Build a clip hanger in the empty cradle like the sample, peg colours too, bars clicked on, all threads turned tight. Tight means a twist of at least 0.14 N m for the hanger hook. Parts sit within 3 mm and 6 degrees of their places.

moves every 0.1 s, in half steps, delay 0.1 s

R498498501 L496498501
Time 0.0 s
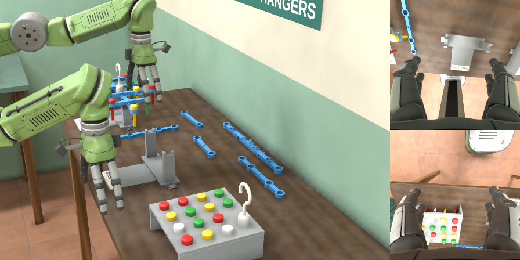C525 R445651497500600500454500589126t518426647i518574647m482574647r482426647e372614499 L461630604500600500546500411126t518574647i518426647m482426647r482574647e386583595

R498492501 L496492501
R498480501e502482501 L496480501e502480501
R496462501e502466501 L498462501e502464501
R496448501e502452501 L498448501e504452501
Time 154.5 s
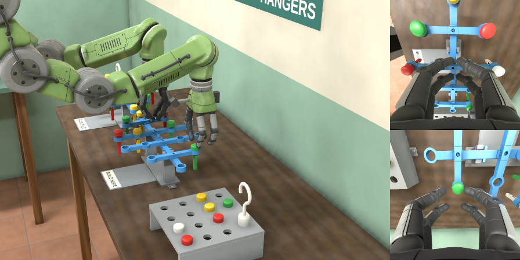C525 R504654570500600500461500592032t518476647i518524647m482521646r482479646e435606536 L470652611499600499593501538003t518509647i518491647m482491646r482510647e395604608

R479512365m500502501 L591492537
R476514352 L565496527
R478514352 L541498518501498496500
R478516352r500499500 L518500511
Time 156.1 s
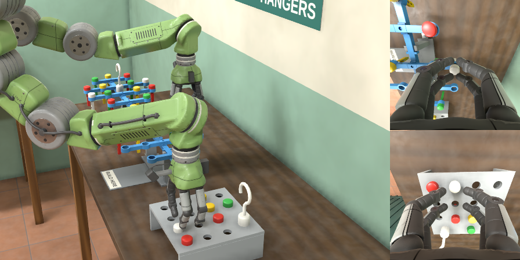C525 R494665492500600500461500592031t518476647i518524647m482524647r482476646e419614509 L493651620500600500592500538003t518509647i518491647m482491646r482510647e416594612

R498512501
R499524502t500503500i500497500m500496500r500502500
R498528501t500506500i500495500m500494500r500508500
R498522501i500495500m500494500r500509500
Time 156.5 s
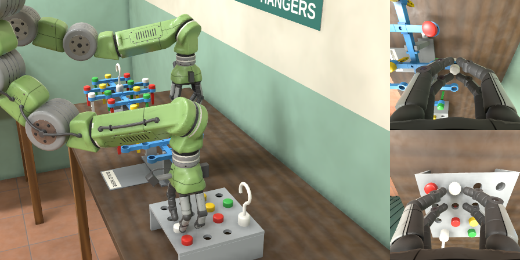C525 R494668492499600500461500592029t518478647i518522647m482522647r482477646e419615509 L493651620500600500592500538003t518509647i518491647m482491646r482510647e416594612

R498514501t500506500i500495500m500494500r500504500
R498504501t500501500i500499500m500498500r500501500
Rt500506498i500491497m500493497r500506498
R496504501500502500500t500511495i500484493m500487494r500513494
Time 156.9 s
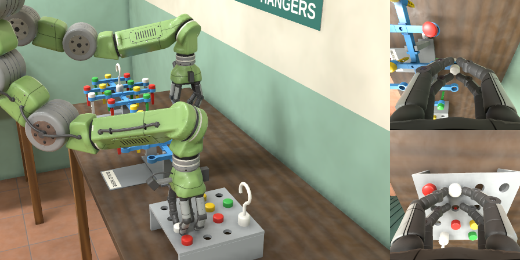C525 R494670492500600500461500592022t518482647i518520647m482517647r482483646e419615509 L493651620500600500592500538003t518509647i518491647m482491646r482510647e416594612

Rt500515494i500479491m500482492r500518492
R495498503i500480492r500513494
R495476503r500508497
R497446503m500492497
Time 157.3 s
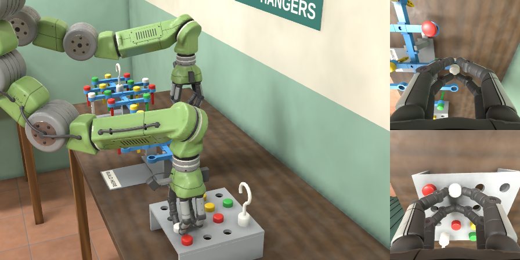C525 R494670492500600500462500593019t518483646i518518646m482506642r482494642e419616509 L493651620500600500592500538003t518509647i518491647m482491646r482510647e416594612

R498416501i500480492
R498404506
R502412528
R507428556
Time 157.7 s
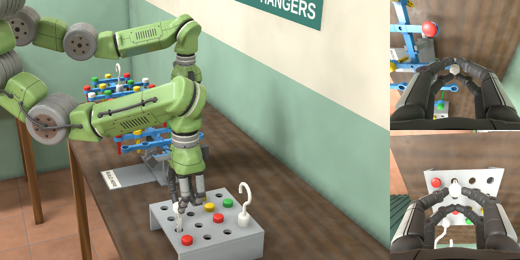C525 R494654493501600500462500593019t518483646i518518646m482506642r482494642e420611509 L493651620500600500592500538003t518509647i518491647m482491646r482510647e416594612

R513448591
R516462619e517472534
R506470637
R493474640
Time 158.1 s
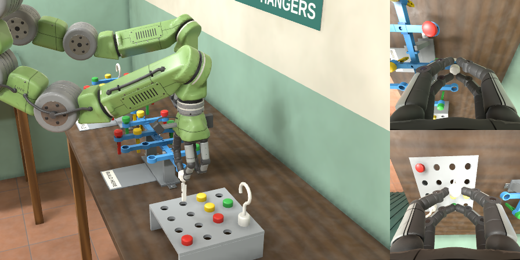C525 R497644513500600499462500593019t518483646i518518646m482506642r482494642e423606513 L493651620500600500592500538003t518509647i518491647m482491646r482510647e416594612

R473480636
R456480631
R437484625
R424486620
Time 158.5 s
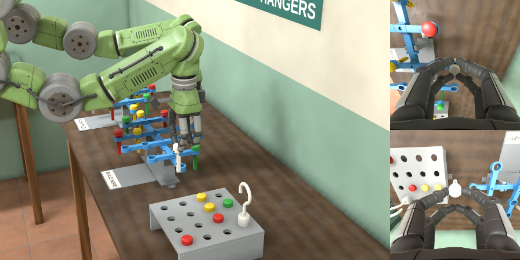C525 R491640540500600499462501593019t518483646i518518646m482506642r482494642e421604521 L493651620500600500592500538003t518509647i518491647m482491646r482510647e415593612

R410492609
R400496600
R392498592
R391498583
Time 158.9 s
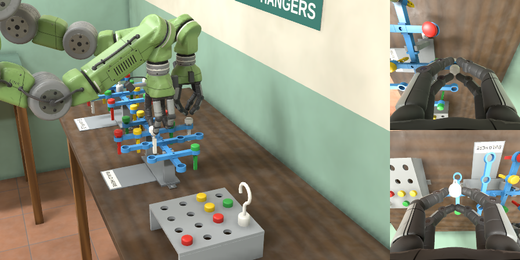C525 R473639562501600499462501593019t518483646i518518646m482506642r482494642e412604526 L493651620500600500592500538003t518509647i518491647m482491646r482510647e415593612

R403500568
R420504554
R448510535
R470512518
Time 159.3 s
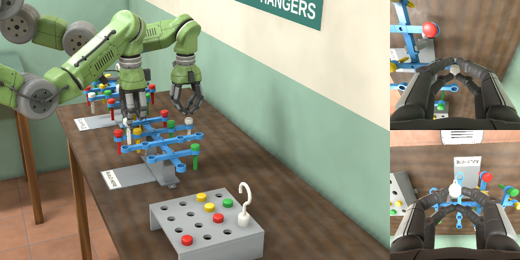C525 R455639575501600500462501593019t518483646i518518646m482506642r482494642e404604525 L493651620500600500592500538003t518509647i518491647m482491646r482510647e416593612

R488508507
hold
hold
hold
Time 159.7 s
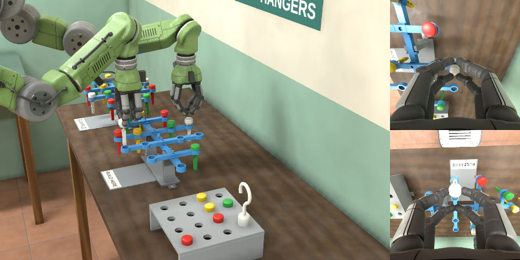C525 R453641577500600500462500593019t518483646i518518646m482506642r482494642e403606525 L493651620500600500592500538003t518509647i518491647m482491646r482510647e416593612

hold
R501512498500496500500
R502524499500494500500e500510500 L499500498
R502536501e495510496
R500542500e493512494
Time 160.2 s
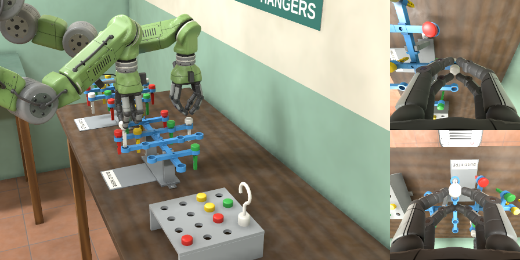C525 R453643577500600500460500592019t518483646i518518646m482506642r482494642e403607525 L493651620500600500592500538003t518509647i518491647m482491646r482510647e416593612

R498546499e495522494 L496502499e502500501
R498546499 L496506499
R498538501 L498508499
R498528501 L498508499
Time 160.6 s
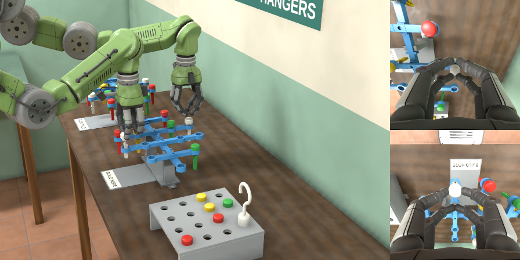C525 R454652577500600500460500592019t518483646i518518646m482506642r482494642e402611524 L493652619500600500592500538003t518509647i518491647m482491646r482510647e415593612

R498520499 L498510499
R498516499 L498512499
R498514499 L498514499
R498516499 L496516501
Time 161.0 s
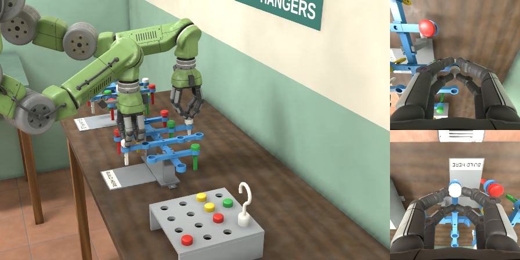C525 R454657577500600500460500592019t518483646i518518646m482506642r482494642e401613524 L493654619500600500592500538003t518509647i518491647m482490646r482510647e416594612

R498516499 L496516501m500500501
R498512499 L498514499
R498508499
Rt500511496i500485495m500494497r500506497 Lr500499500
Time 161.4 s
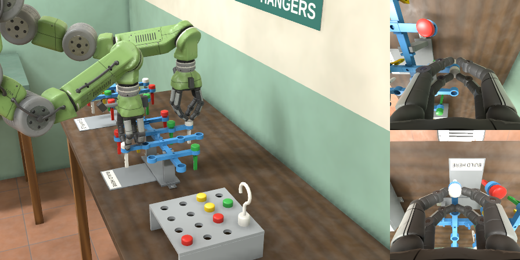C525 R454659577500600500460500592019t518483646i518518646m482506642r482494642e401614524 L493656619501600500592499538003t518509647i518491647m482490646r482510647e416594612

R500504500t500504499i500495499m500498499r500502499 L498506499
R500498500t500499500i500501500m500501500r500499500 L498500499
Rt500499500i500501500m500501500r500499500 L498492499
R498498499t500498500i500502500m500502500r500498500 L494484500
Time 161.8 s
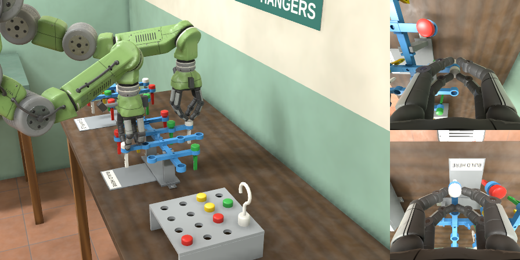C525 R454659577500600500460500592021t518482647i518519646m482507643r482493642e401614524 L493656619501600499592500538003t518509647i518491647m482490646r482510647e416594612

R496490499t500498500i500502500m500502500r500498500 L483480501
R496480499t500495500i500505500m500507501r500492501 L464482502
R497474495t500497500m500511503r500489503 L439486503
R505472491t500498500i500502500m500512503r500489503 L415492507
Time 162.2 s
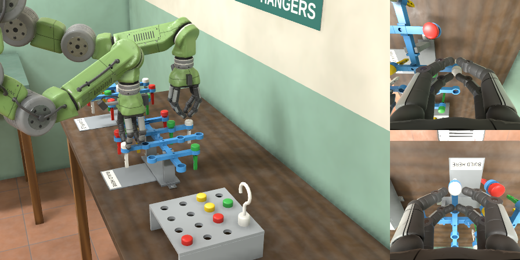C525 R454657577500600500460500592027t518479647i518522646m482510643r482490643e401613524 L490653620501600500592500538003t518509647i518491647m482490647r482509647e413596612

R524482476m500509503r500492503 L391494508
R546496455m500506501r500495501 L378496511
R570508429r500497501 L374496510
R588512411m500502500r500498500 L378498511
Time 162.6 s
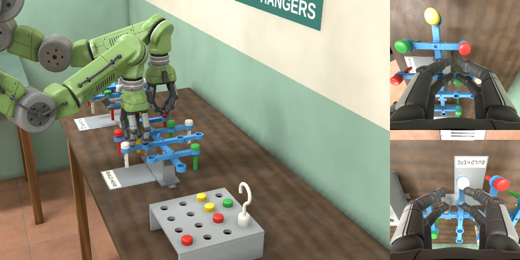C525 R459654572500600500460500592032t518477647i518524646m482521646r482479646e402612523 L470651621502600500592499538003t518509647i518491647m482490647r482509647e394603611

R599516404499502498500 L394498507
R599518402r500499500 L411500506
R601518402 L434502504
R599516402499502498500 L455504504
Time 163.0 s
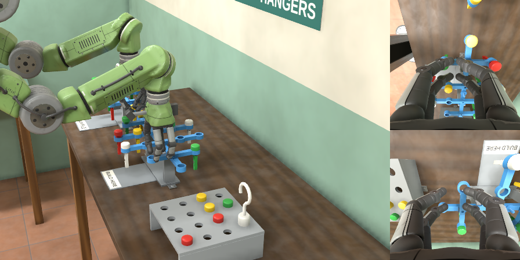C525 R478657554500600500460499592031t518477647i518524646m482523646r482477646e409612522 L448651623502600500592498538003t518509647i518491647m482490647r482509647e374607610

R599516402 L476504504
R594516406
R581514419
R564514437499502498500
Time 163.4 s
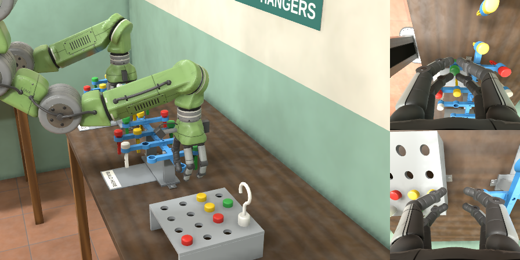C525 R498661534500600500461499592031t518477647i518524646m482523646r482477646e423610520 L442651624501600500592499538003t518509647i518491647m482490647r482509647e369607609

R538514461
R516514482
R503510497
hold
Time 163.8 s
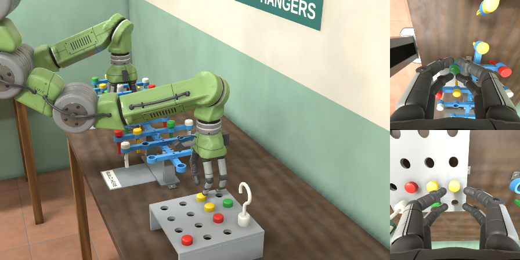C525 R507664525500600500462500593031t518477647i518524646m482523646r482477646e430609518 L443651624500600500592500538003t518509647i518491647m482490647r482509647e369607609

hold
hold
R498498499
hold
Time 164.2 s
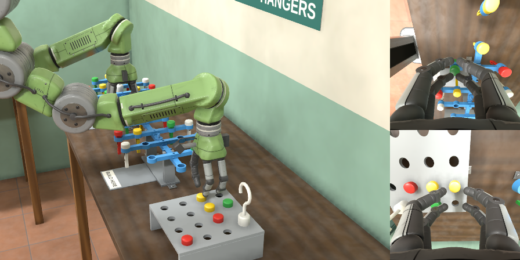C525 R507665525500600500462500593031t518477647i518524646m482523646r482477646e430609518 L443651624500600500592500538003t518509647i518491647m482490647r482509647e369607609

hold
R498512499
R498524501t500503500i500498500m500498500r500502500
R498530501t500505500i500493500m500496500r500504500
R498524501t500505500i500490500
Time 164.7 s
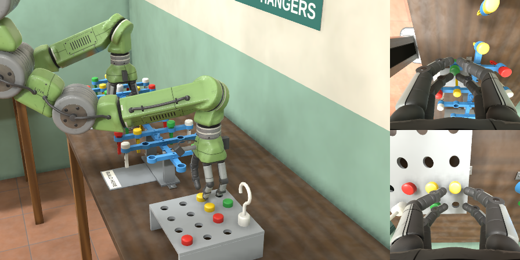C525 R507667525500600500462500593031t518477647i518524646m482523646r482477646e430610518 L442651624500600500592500538003t518509647i518491647m482490647r482509647e369607609

R496514499t500505500i500496500m500496500r500504500
Rt500501500i500501500m500496500r500504500
Rm500496500r500504500
Rm500496500r500504500
